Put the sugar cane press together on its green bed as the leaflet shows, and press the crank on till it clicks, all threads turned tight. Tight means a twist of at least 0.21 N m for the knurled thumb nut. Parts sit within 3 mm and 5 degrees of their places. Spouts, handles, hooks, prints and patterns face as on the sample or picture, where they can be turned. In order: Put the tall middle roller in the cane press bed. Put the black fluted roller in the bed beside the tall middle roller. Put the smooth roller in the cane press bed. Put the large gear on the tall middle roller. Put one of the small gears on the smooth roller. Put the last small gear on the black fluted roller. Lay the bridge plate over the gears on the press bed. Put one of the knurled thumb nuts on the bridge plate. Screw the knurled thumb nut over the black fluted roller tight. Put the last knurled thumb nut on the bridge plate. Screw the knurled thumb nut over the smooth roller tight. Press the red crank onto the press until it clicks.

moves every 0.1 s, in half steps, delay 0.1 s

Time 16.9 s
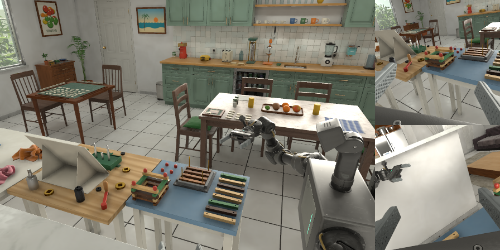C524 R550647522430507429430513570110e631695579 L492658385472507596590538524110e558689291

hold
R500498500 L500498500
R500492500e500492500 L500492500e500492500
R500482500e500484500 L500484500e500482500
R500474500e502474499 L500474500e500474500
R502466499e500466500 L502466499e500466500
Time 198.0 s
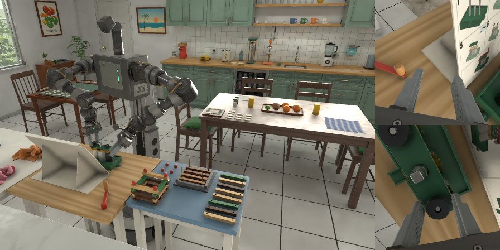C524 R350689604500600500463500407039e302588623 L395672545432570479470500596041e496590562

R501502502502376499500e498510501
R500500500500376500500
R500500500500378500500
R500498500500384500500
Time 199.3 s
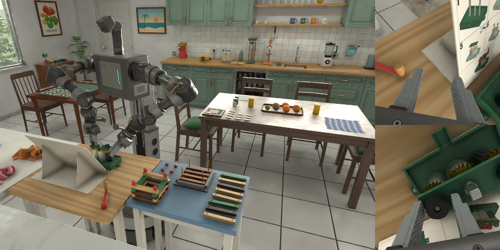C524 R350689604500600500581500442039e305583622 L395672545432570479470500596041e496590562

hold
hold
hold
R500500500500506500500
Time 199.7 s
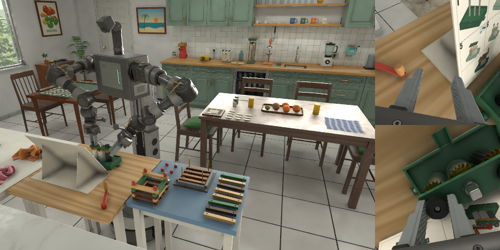C524 R350689604500600500581500441029e305583622 L395672545432570479470500596041e496590562

R500500500500540500500
R500500500500578500500
R500500500500606500500
R500500500500618500500
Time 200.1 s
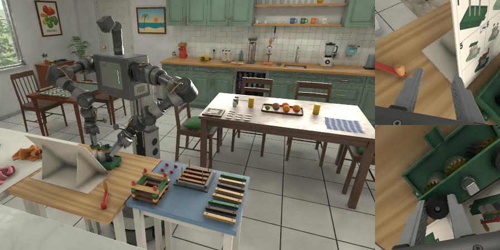C524 R350689604500600500557501418029e303587622 L395672545432570479470500596041e496590562

R500500500500622500500
R500500500500622500500
R500498500500622500500
R500498500500624500500
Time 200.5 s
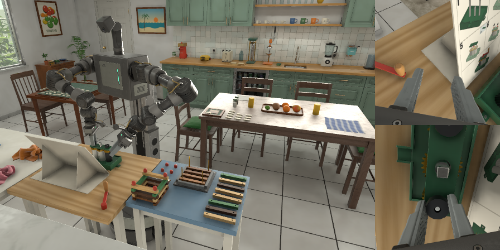C524 R350689604500600501479501402029e300593624 L395672545432570479470500596041e496590562

R500498500500624500500e497516503
R501498502500622500500e497508503
R501498502500624500500e500502500
R501498502500624500500e500500500
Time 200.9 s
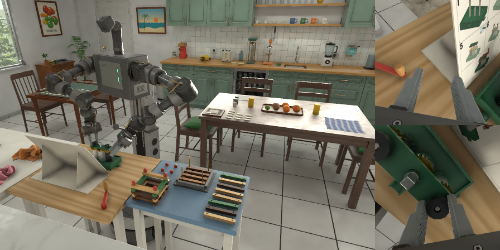C524 R350689604500600500413500450029e299596624 L395672545432570479470500595041e496590562

R501498502501624502500e502500499
R501498502501622502500e504494499
R501498502500622500500
R501498502501622502500e502496499
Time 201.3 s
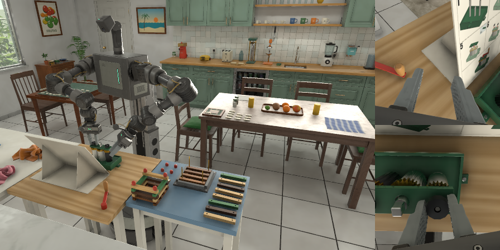C524 R350689604500600500405500531029e299596625 L395672545432570479470500596041e496590562

R501498502501624502500e504500499
R501498502500622500500e505492496
R501498502500624500500e500500500
R503498501500622500500e502496499
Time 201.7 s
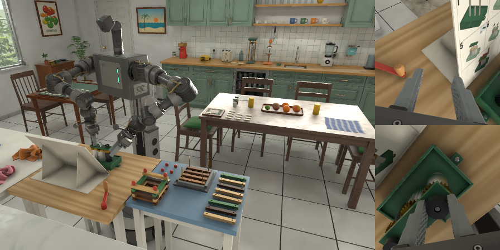C524 R350690604500600500459500591029e299596624 L395672545432570479470500596041e496590562

R503498501500624500500e504498499
R503498501500624500500e502500499
R503498501500624500500e500500500
R503498501500622500500e502502499
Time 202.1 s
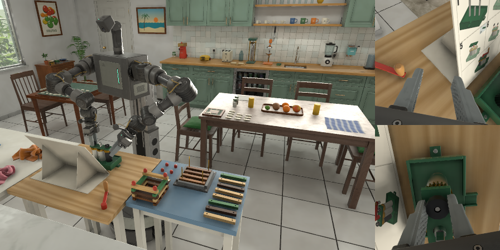C524 R350690604500600500540500591029e299596624 L394672545432570479470500596041e496590562

R502498499500622500500e500498500
R502498499500622500500e500500500
R502498499500618500500
R502498499500604500510
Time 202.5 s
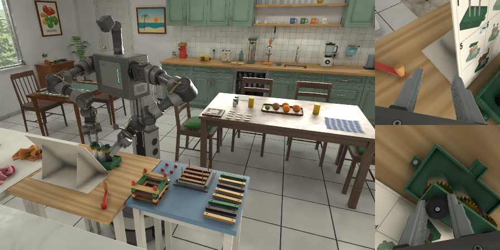C524 R350690604500600500595500533029e299597625 L395672545432570479470500596041e496590562

R502498499500568500500
R500498500500530500500
hold
hold
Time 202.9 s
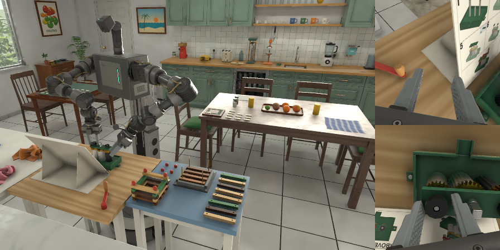C524 R350689604500600500600500493039e298599625 L395672545432570479470500596041e496590562

hold
hold
hold
R500498500500460500500
R500498500500420500500e506474493
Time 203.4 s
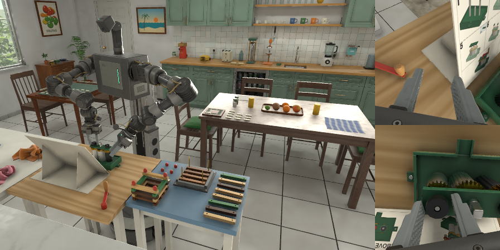C524 R350689604500600500600500501039e298599625 L395672545432570479470500596041e496590562

R500500500500390500500
R501500502500382500500
R501500502502378499500
R500498500500376500500e510468494
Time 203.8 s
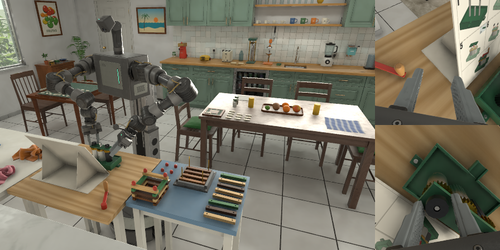C524 R350689604500600500571500570039e300593624 L395672545432570479470500596041e496590562

R500500500500376500500 Le500500500
R498500501500378500500e507484495
R499500503502378499500
R500496500500378500500e500494500
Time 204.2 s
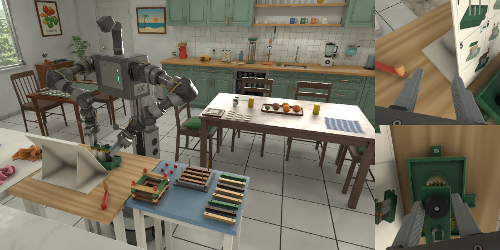C524 R350689604500600500496500600039e301589623 L395672545432570479470500596041e496591562

R500498500500378500500e504496499
R501502502500376500500e500508500
R500502500500376500500
R500500500499376498500e498502501
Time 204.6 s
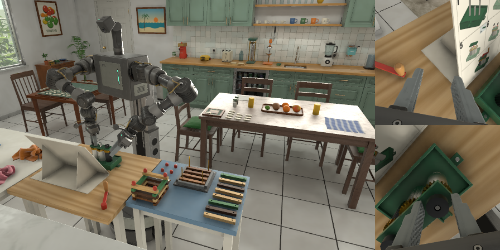C524 R350689604500600500423500564039e302589623 L395672545432570479470500596041e496591562

R500498500500376500500e500500500
R498500501500378500500e498506501
R498500501500378500500e502500499
R500498500500378500500e498504501
